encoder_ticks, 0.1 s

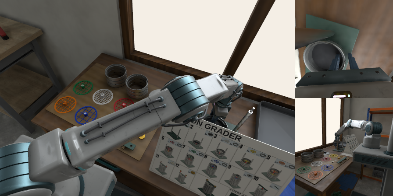R joints 45 78 19 48 -23 56 -130, 606 -416 32, 0 0 -100, 98 22 0, 28. Torso joints 588. Base. Camera 59 -264 753, 59 21 -78, 35 -94 2
2558,2939,2268,2597,1787,2690,568,28,588,0,0,2048

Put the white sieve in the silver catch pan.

2561,2918,2269,2612,1789,2696,569,28,588,0,0,2048
